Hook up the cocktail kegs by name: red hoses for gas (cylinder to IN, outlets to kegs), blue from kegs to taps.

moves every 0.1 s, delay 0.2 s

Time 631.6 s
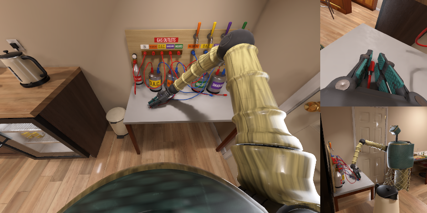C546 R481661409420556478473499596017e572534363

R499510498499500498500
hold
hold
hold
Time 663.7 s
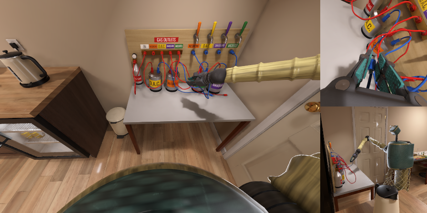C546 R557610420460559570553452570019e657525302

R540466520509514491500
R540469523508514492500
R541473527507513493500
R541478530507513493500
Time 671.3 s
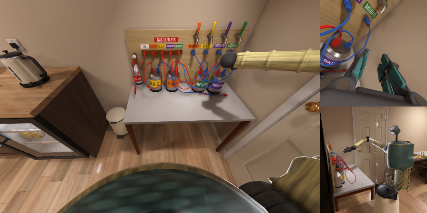C546 R634582430571533562568448449034e659528300

R516541483507516508500
R516547488507515508500
R516550493506514509500
R516550495506514509500
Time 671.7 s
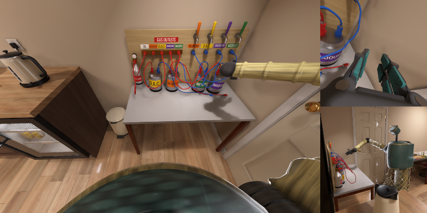C546 R642601421579538547560465428034e663538301

R514549495506513508500
R514549496506513508500
R515550498506513508500
R514549502506513508506
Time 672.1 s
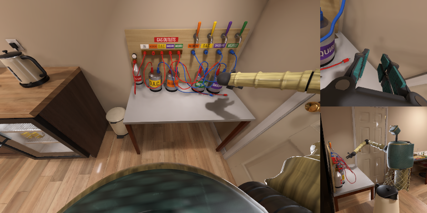C546 R648620419582544536549477416034e662544305

R512545513506513508500
R510539525506511508511
R507530537505509507500
R505521544504507505506
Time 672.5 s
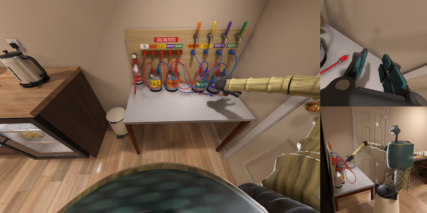C546 R655641423582551524533490406044e657551315

R501513545503505504500
R500508541503504503503
R500504532502503502500
R500502521502501502500
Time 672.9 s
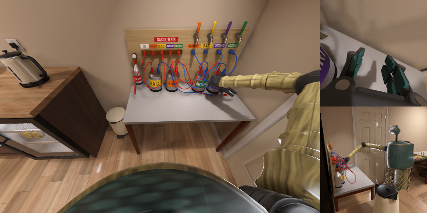C546 R657651443581556517522498403060e642558334

R499500510
hold
hold
hold
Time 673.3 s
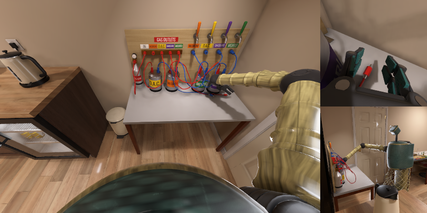C546 R657653449580558517521500402060e638560337

hold
hold
R500498500
hold
R500498500
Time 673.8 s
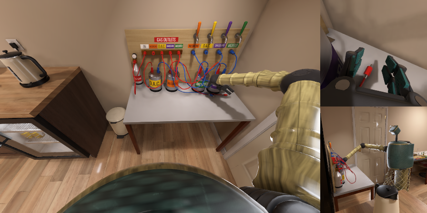C546 R657652449580558517521500402060e639560337

hold
hold
hold
R498508500500501500474
R497516501
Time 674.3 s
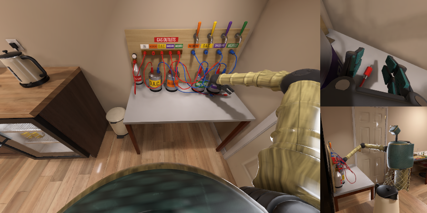C546 R657652449580558518521500402060e639560337

R497519502
R499517501
R499516501499500499500
R499512500
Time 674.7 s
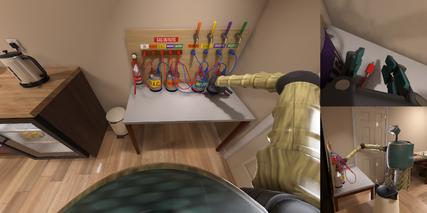C546 R656658450580558517521501402052e637563339

R499506499
hold
hold
R499499500500500500466
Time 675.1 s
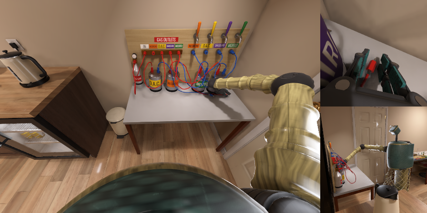C546 R656663450580557517521500402034e635566341

hold
hold
hold
hold
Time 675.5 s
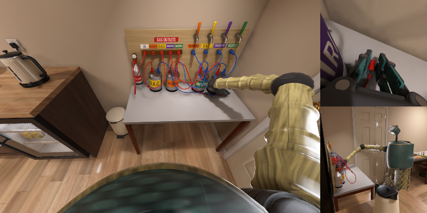C546 R656663450580557517521500402020e635566341

hold
R497494490
R494489478
R488484467501499500500
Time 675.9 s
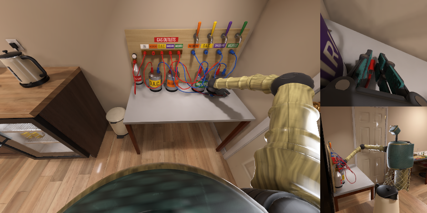C546 R656662448580557517521500402019e636565339

R482482461501497501500
R476483457501495501500
R472485455501494501500e529491467
R469486455502494501500
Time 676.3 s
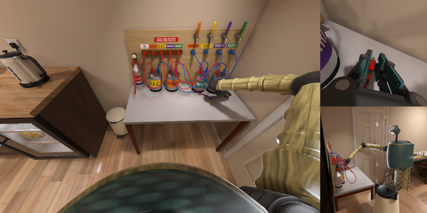C546 R650656435579558521525502403019e645559331

R467485457502493501500
R463482462502492502500
R459477469502491502500
R456472479502490502500
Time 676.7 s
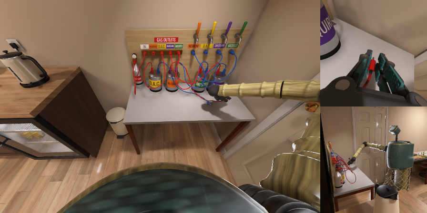C546 R634649414574558533537506407019e658555314

R455469489503489502500
R454467497503489503500
R453466502502489504500
R453465506502489504500
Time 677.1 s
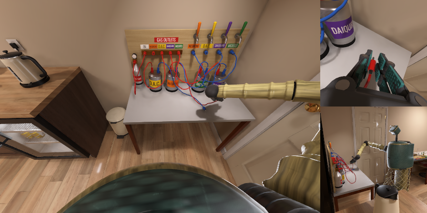C546 R618638408567559545549511414019e661552310

R454465508502489503500
R455466509502489503500
R454466510502489504500
R454466511502490504500
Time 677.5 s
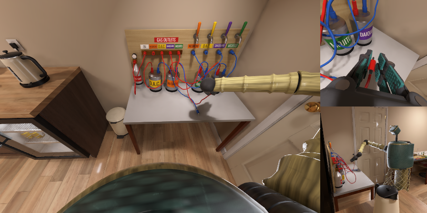C546 R598623410555561557562516423019e658546312

R455465512502490505500
R456466512502490505500
R456466512502490504500
R455465512502490504500
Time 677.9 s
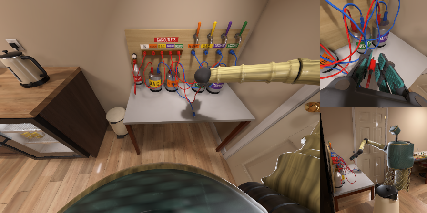C546 R576607415540562567572523435019e651536317

R456466513502490504500
R455467514502490505500
R454470516502490505500
R454473520502489505500e481491514
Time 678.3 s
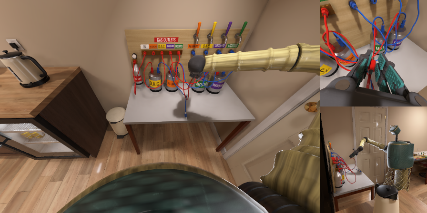C546 R557592421526562574579529447019e644529322

R454476522502489504500e482494515
R455479525503489504500e478494517
R454483528503489504500
R454487531503489504500
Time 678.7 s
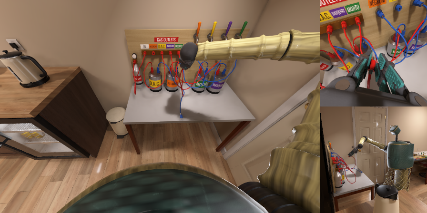C546 R537582431511562578585535460019e634524329

R455491534504489504500
R457496535504489504500
R458498537504489504500
R457499537503490503500
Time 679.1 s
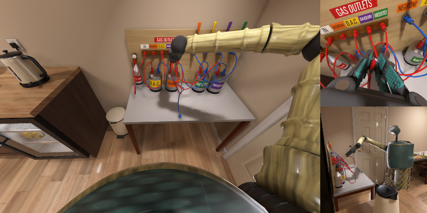C546 R517577445495558581588541476019e622523338

R457500537504490503500
R457501538504489503500
R460502538504489502500
R469506538504491502500
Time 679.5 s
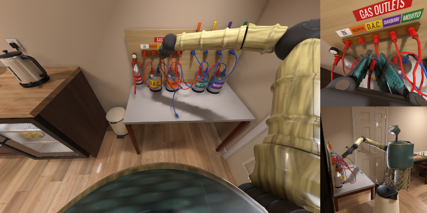C546 R500577459482555582588545489019e612525345

R478512538503494502500
R489513531502496501500
R497511521
R502507510
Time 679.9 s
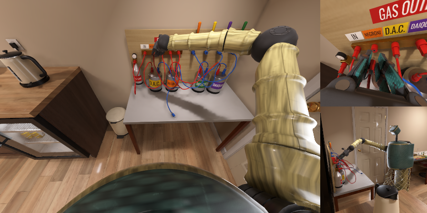C546 R487580475471551581588548502019e599531354

hold
hold
hold
hold
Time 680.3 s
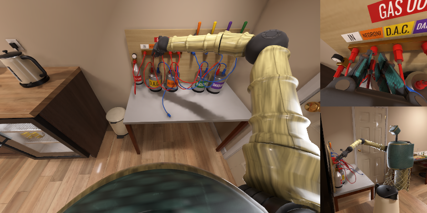C546 R487582479470551581588548503019e596534356

hold
R500501500
hold
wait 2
R498499505501499500500
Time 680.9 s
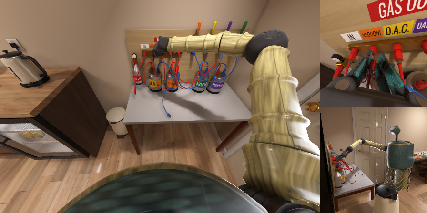C546 R487583479470551581588548503019e596534356

R496499509501498500500
R497500510
R498501508
R500500508
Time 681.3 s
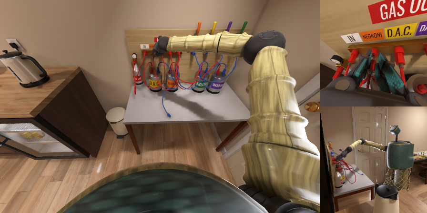C546 R486583482468550581588548505019e595534357

R501501509
R502501507
R502501505501501500500
hold
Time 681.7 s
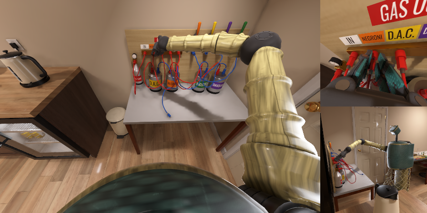C546 R486583485468550580588548505019e592535358

hold
R502501507
R502502511
R503503514
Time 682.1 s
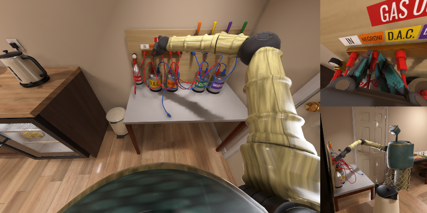C546 R486583485468550581587548505019e592536358

R503503516
hold
R503503510502503499500
R502501505502502499500
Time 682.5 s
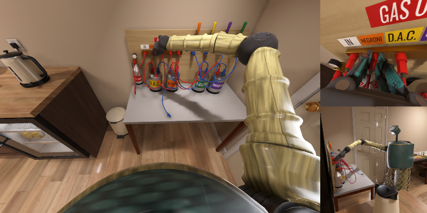C546 R486583487467551579587548505019e591536359

R500500500502501500500
R499499499
hold
hold
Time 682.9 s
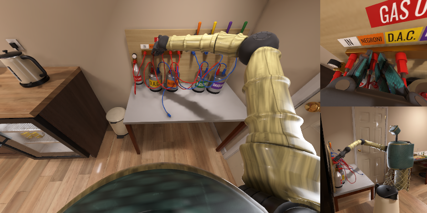C546 R486583486468550580587548505019e591536358

hold
hold
R499498499
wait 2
R499498499500500500515
hold
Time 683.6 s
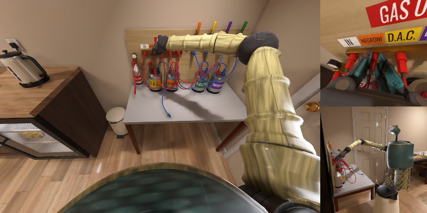C546 R486583486468550581588548505019e591535358

hold
hold
R502497496
R505491488
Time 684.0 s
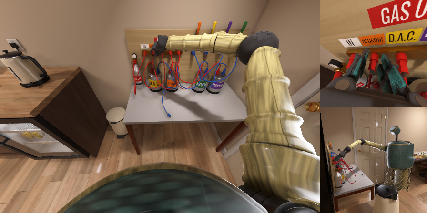C546 R486582486468550581588548505034e591535358

R508485478503497499500
R509486470506491498500
R509489468508486497500
R507492471510484497500
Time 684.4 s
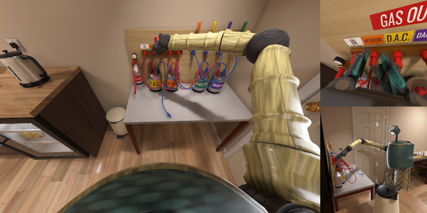C546 R488578480466548581588547509034e596533356

R504494473511484496500
R503495474511484496500
R504495474511484496500
R505494473511484496500
